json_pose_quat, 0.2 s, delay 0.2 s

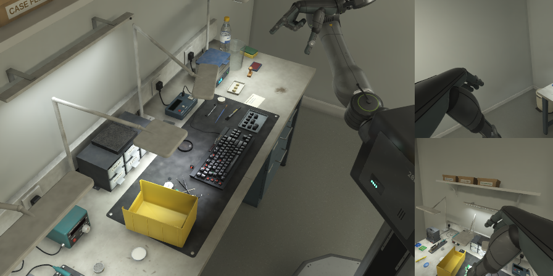R 346 -397 684, 56 24 -79, 75 -55 36, 73, tips 18 -7 148, 18 116 150, 7 52 88, -12 48 79, -26 46 71. L 431 407 554, 41 -6 -91, -73 -62 -29, 114, tips 18 13 147, 25 -124 148, 5 -124 149, -15 -125 145, -33 -123 122. Camera 960 578 1289, -26 -69 -68, -95 31 4
{"right": {"position": [0.346, -0.397, 0.684], "rotation": [0.038, 0.820, 0.474, 0.318], "gripper": 0.073, "thumb": [0.018, -0.007, 0.148], "index": [0.018, 0.116, 0.150], "middle": [0.007, 0.052, 0.088], "ring": [-0.012, 0.048, 0.079], "little": [-0.026, 0.046, 0.071]}, "left": {"position": [0.431, 0.407, 0.554], "rotation": [0.067, -0.877, 0.431, -0.201], "gripper": 0.114, "thumb": [0.018, 0.013, 0.147], "index": [0.025, -0.124, 0.148], "middle": [0.005, -0.124, 0.149], "ring": [-0.015, -0.125, 0.145], "little": [-0.033, -0.123, 0.122]}}

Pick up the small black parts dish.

{"right": {"position": [0.368, -0.416, 0.609], "rotation": [-0.006, 0.883, 0.409, 0.231], "gripper": 0.064, "thumb": [0.018, 0.000, 0.148], "index": [0.018, 0.109, 0.149], "little": [-0.025, 0.046, 0.071]}, "left": {"position": [0.430, 0.407, 0.555], "rotation": [0.067, -0.877, 0.431, -0.202]}}
